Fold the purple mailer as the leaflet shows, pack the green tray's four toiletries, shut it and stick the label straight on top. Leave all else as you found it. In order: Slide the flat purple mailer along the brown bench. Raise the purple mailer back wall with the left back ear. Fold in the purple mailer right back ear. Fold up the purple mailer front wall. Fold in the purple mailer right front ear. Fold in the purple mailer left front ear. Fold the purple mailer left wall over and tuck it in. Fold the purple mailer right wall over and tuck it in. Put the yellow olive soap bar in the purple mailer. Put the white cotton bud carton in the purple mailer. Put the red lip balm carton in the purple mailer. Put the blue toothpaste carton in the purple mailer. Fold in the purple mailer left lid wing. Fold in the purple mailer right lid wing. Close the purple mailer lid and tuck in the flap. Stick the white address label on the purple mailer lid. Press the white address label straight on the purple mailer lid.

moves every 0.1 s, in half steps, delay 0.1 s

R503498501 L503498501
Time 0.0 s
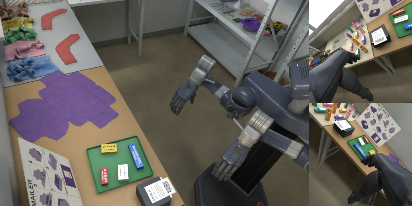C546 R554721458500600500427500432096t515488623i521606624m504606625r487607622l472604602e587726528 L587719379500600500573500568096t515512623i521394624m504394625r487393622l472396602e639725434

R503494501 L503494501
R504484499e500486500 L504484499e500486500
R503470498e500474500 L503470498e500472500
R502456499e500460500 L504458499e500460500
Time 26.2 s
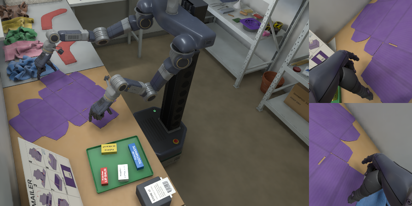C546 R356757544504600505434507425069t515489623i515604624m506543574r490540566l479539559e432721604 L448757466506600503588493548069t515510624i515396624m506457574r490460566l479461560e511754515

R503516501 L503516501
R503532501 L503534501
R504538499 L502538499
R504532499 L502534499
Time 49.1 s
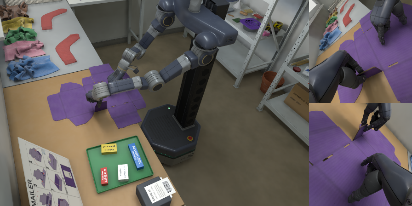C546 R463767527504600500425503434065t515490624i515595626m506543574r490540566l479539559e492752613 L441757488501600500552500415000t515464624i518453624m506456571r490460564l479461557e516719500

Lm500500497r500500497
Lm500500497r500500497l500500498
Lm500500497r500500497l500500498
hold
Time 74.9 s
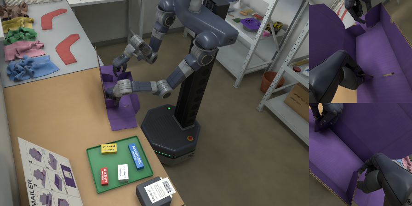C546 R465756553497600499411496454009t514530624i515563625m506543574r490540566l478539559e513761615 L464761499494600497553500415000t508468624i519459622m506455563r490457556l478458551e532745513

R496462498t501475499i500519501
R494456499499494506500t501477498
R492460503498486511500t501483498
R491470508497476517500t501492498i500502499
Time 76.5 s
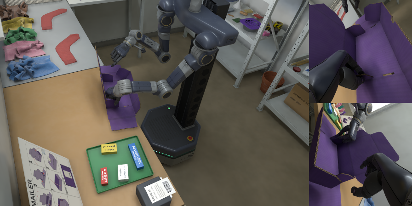C546 R456741560438571466498455411038t515510624i515583625m506543574r490540566l478539559e541763625 L464761499495600497553500415000t508468624i519459622m506455563r490457556l478458551e532745513

R495510508504472543500 L501502502
R498508508504476536500 L502498503
R500506507503482527500 L502498503
R501502504503490515500 L502500503
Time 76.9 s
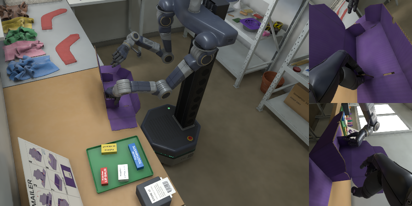C546 R454743561428551454529462412038t515510624i515583625m506543574r490540566l478539559e545763624 L464760498496600498553500415000t509468624i519459622m506455563r490457556l478458551e531744513

hold
hold
L501502502
hold
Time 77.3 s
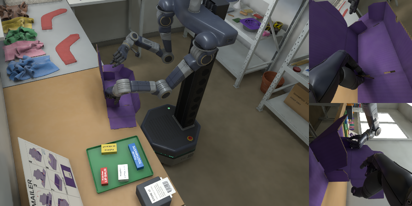C546 R454743561427550453531463412038t515510624i515583625m506543574r490540566l478539559e545763624 L464759499497600498553500415000t508467624i519460622m506455563r490457556l478458551e531744513

hold
R504500502
hold
R504500502
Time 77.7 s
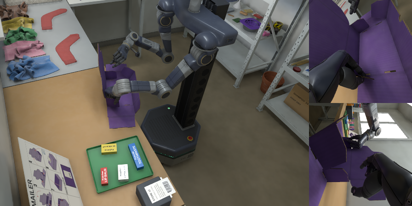C546 R455743561427550453531464412038t515510624i515583625m506543574r490540566l478539559e545762624 L464759499497600498553500415000t508466624i519460622m506455563r490457556l478458551e531744513

hold
hold
hold
R506496494499510491500
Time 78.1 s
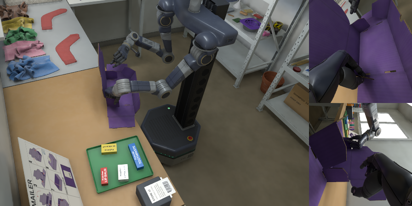C546 R455743561427551454530463412038t515510624i515583625m506543574r490540566l478539559e545762624 L464759499497600498553500415000t508466624i519460621m506455563r490457556l478458551e531744513

R510494489496522483500
R513490484495532474500
R516488480494540468500
R516484480491544465500
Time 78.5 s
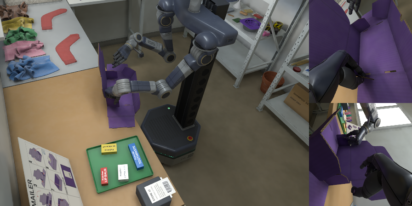C546 R458741558430564470499457410038t515510624i515583625m506543574r490540566l478539559e547762626 L464759499497600498553500415000t507466624i519460621m506455563r490457556l478458551e531744513

R514486481491544465500
R511488481491546465500
R509494480490546463500
R506502480491544461500
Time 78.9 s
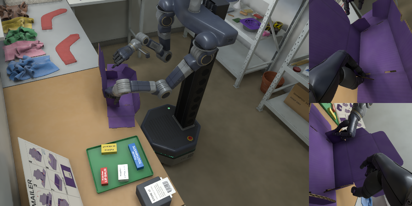C546 R460740554443581487458457420038t515510624i515583625m506543574r490540566l478539559e535763626 L464759499497600498553500415000t507466624i519460621m506455563r490457556l478458551e531744513

R504512481491544461500
R501520480491544461500
R499526479490540463500
R495534482492532469500
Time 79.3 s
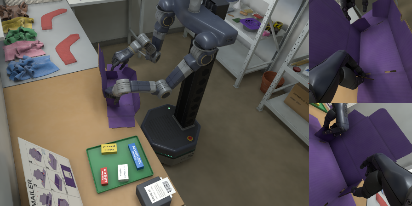C546 R461746549465593495426469440038t515510624i515583625m506543574r490540566l478539559e516762620 L464759498497600498553500415000t507466624i519460621m506455563r490457556l478458551e531744513

R492542488494524476500
R488558493497512485500
R482566495
R477556498
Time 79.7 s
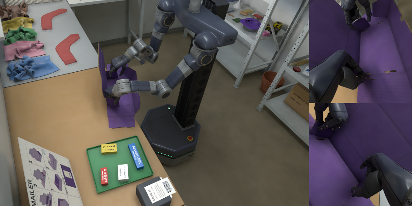C546 R458758547473596496419476446038t515510624i515583625m506543574r490540566l478539559e518762620 L464759499497600498553500415000t507466624i519460621m506455563r490457556l478458551e531744513

R472538497
R468518492498498501500 Lt513467485i505522485
R465504490498494501500
R464500485500492500500
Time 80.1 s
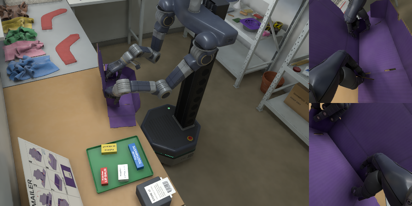C546 R452762546473596495420475445037t515510624i515582625m506543574r490540566l478539559e517762620 L464759498497600498553500415000t508466624i519460621m506455563r490457556l478458551e531744513

R466498484500494500500i500502500
R469498485500494500500
R473500484498494501500i499503500
R474500486498494501500e470492498
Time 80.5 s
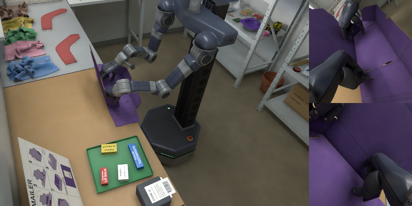C546 R445762542473596494423475441038t515510624i515582625m506543574r490540566l478539559e511761618 L464759498497600498553500415000t508466624i519460621m506455563r490457556l478458551e531744513

R477498486500494500500e470490498
R485498491
Ri500503501
hold
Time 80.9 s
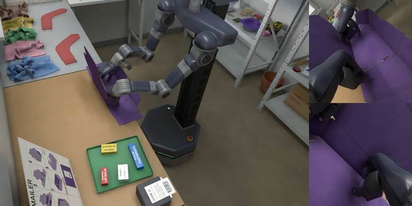C546 R441762540474596493425475439038t515510624i514584625m506543574r490540566l478539559e507759618 L464759498497600498553500415000t508466624i519460621m506455563r490457556l478458551e531744513

hold
L502506503
L504516502
Ri501500499 L505528504
L508534505
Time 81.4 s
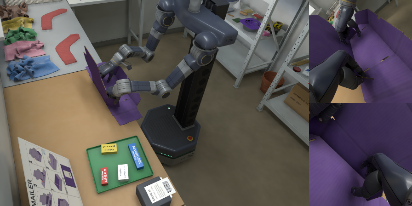C546 R441762540473596493425475439039t515510624i515584626m506543574r490540566l478539559e507759618 L465760499496600498553500415000t508466624i519460621m506455563r490457556l478458551e532745513

L505536504t511467486
L504536502
hold
hold
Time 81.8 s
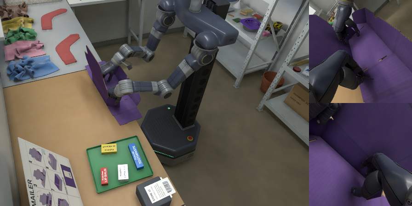C546 R442762540473596493425475439038t515510624i516583625m506543574r490540566l478539559e507759618 L465761499493600497553501415000t507466623i519460621m506455563r490457555l478458551e533746514

L500532500
Ri499501500
hold
R500498500t500496500i499505500
R508478505t500487500i500515499
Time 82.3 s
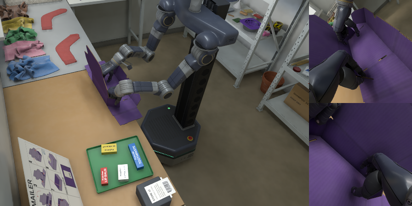C546 R442761540473596493425475439040t515509624i515585625m506543574r490540566l478539559e507759618 L465761499493600497553501415000t507466623i519460621m506455563r490457555l478458551e533746514

R518456512497500499500t500484500i500518499 L501534502
R524436530490502499500t500486500i501511500
R525426548483504499500t500492499i501507499
R524428556477508498500i500502500
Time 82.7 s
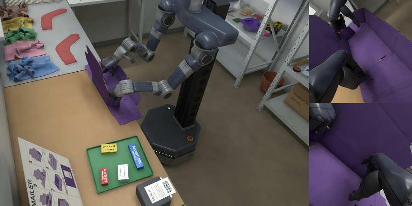C546 R447746548473595485424469444066t515492624i515603625m506543574r490540566l478539559e508760619 L465761499492600497553501415000t507466623i519460621m506455563r490457555l478458551e533746514

R524440556475514498500
R526464550473526496500t500499500
R524486544475538495500i500499500
R525500539475546495500
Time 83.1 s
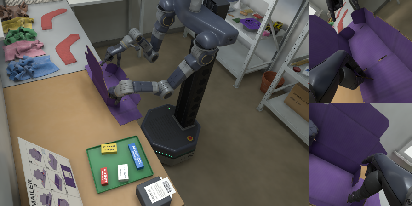C546 R453739558471592473414463464068t515490624i515603624m506543574r490540566l478539559e518762622 L465761499492600497553501415000t507466623i519460621m506455563r490457555l478458551e533746514

R527508537475550495500
R527510537475550495500 L500534500
R524510537475550495500
R523512535475550495500
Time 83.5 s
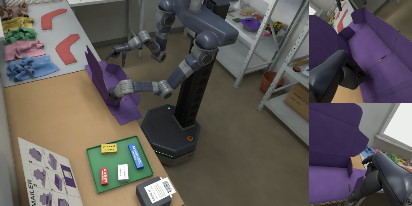C546 R459741567462586467408464511068t515490624i515603624m506543574r490540566l478539559e532763626 L465761499492600497553501415000t507466623i519460621m506455563r490457555l478458551e533746514

R522514533475548495500
R516520525480540494500
R508530516485532495500
R497544502492520498500
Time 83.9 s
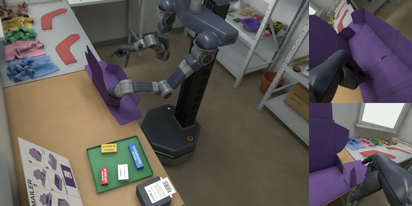C546 R463744572456583466413470539068t515490624i515603624m506543574r490540566l478539559e538763629 L465761499492600497553501415000t507466623i519460621m506455563r490457555l478458551e533746514

R487552492
R484554487499502498500
R485550488
R490532492
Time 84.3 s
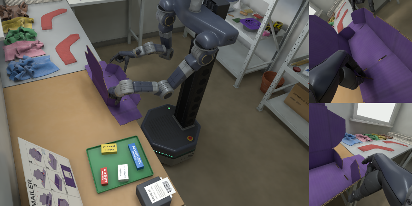C546 R460755570455583466415471543068t515490624i515603624m506543574r490540566l478539559e544762632 L465761499492600497553501415000t507466623i519460621m506455563r490457555l478458551e533746514

hold
hold
L500536500
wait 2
R493502497
R491502497
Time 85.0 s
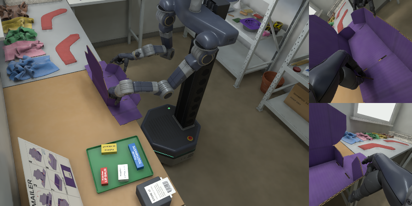C546 R460757570455583466415471543068t515490624i515603624m506543574r490540566l478539559e544762632 L465761499492600497553501415000t507466623i519460621m506455563r490457555l478458551e533746514

hold
hold
hold
R491500494500498500500t500510500i500488501
R487500492t500513500i500484501
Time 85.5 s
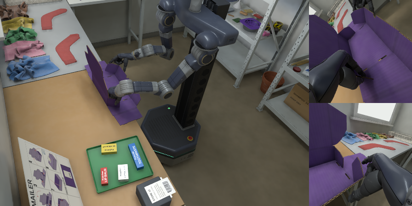C546 R459756569455583466414471543063t515493624i515600625m506543574r490540566l478539559e544762631 L465761499492600497553501415000t507466623i519460621m506455563r490457555l478458551e533746514

R490502492502498499500t500512500i500486500
Rt500511500i500488500
R495502496501498494500t500513500i500487500
R491500494503494493500t500513500i500487500
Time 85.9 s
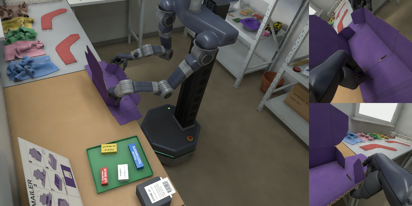C546 R458757569457584466413472541038t515509624i515580625m506543574r490540566l478539559e542763630 L465761499492600497553501415000t507466623i519460621m506455563r490457555l478458551e533746514

R490496485509478496500t500499500i500488500
R493496478513460498500i500488500
R494496476515458497500t501502500i500497500
R496498476516464495500t501514499i501492498m500500498r500500498l501500499
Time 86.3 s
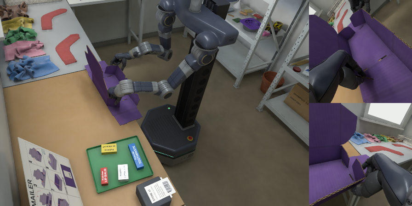C546 R457756565467588465406471518030t515510625i515568626m506543574r490540566l478539559e540763629 L465761499492600497553501415000t507466623i519461621m506455563r490457555l478458551e533746514

R499500477517470494500t501522497i502486495m501500497r500500497l501500497
R500502478517474494500t501521496i502484495r500500497
R499502479517476494500t502523495i502485495m500500497r500500497l501500497
R499502479516478492500t504523495i501492498m500500497r500500497
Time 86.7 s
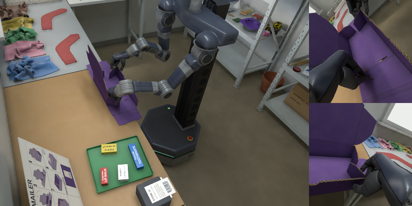C546 R458755563477592470403474497015t513520624i517556622m506545571r490540563l479539557e534763626 L465761499492600497553501415000t507466623i519461621m506455563r490457555l478458551e533746514

R497502481518480491500t506523495i501495499m500500497r500500497l501501498
R497502481519482492500t507523495i500496500m500500497r500500497l500500498
R498500482517484494500t508522494i501495499m500500497r500500497l500500498
R500500481517484494500t508521494i501493498m500500497l500500498
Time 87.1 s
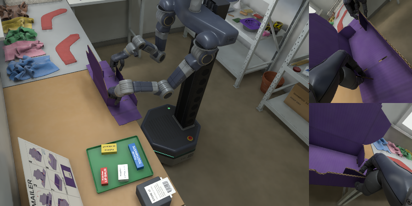C546 R458756560486597480404482479003t513531623i517551622m506546568r491540560l479539554e524763622 L465761499492600497553501415000t507466623i519460621m506455563r490457555l478458551e533746514

R502502484519484497500t505511497i501490497m500500497r500501498l500501498
R506502484517484501500t505506499i501493498
R507502486514486503500t504503500i500497500m500500498r499501499l500501499
R508502487511486502500t505501500i500500501m500499498r499501499l500501499
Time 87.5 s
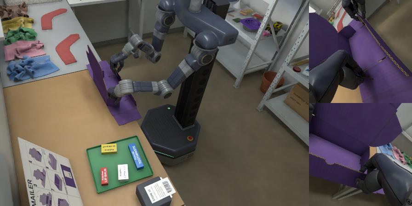C546 R459756559489599491407486466000t514534622i517552623m506546565r491541557l479540552e518762620 L465761499493600497553501415000t507466623i519461621m506455563r490457555l478458551e533746514

R508504490507486503500t504499501i499502501m500499499r499502499
R508504495503484501500t502498501m500499501r500502500l500500501
R506502498500484500500t500500501i500499500m500499503r500500502l500500502
R503502498500486500500i500499500m500499504r500499503l501499503
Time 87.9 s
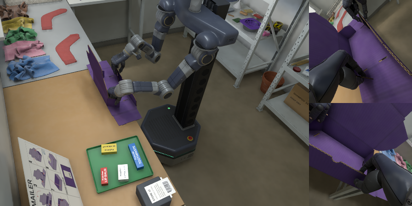C546 R461756558488599494412487454005t517530624i516555625m506545564r490542557l478541552e519762621 L465761499493600497552501415000t507466623i519461621m506455563r490457555l478458551e533746514

R501502497500492500500t499501500m500499504r500499504l501499503
Ri500501500m500499504l501499503
Rm500500503r500499503l500499503
Rt500501500m500500503
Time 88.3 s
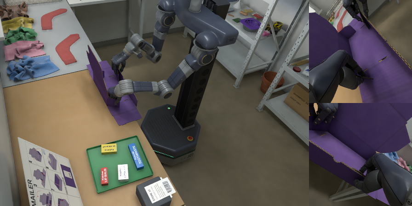C546 R462756558488599493415486450005t516530624i516556625m506543569r490541561l479540555e520763621 L465761499493600496552501415000t507466623i519461621m506455563r490457555l478458551e533746514

Rr500500502l500500502
Rt500501500
Rm500500501r500500501
Rr500500501
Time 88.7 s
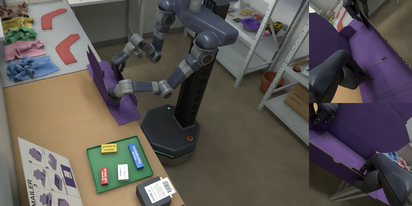C546 R462756558488599493414486450006t516529625i516556625m506543572r490541564l478539558e520763621 L465761499493600496552501415000t507466623i519461621m506455563r490457555l478458551e533746514

Rm500500501
Rl500500501
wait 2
R499504498
R499506498
hold
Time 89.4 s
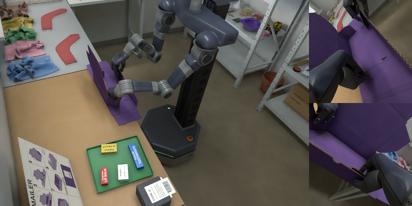C546 R462756558488599493414486450006t515529625i516556625m507543573r490541564l478539559e521763621 L465761499493600496552501415000t507466623i519461621m506455563r490457555l478458551e533746514

hold
hold
R496480498t500501500
R493458497500498500500t500501500
R492452498499492506500t500499500i500502500e456490491
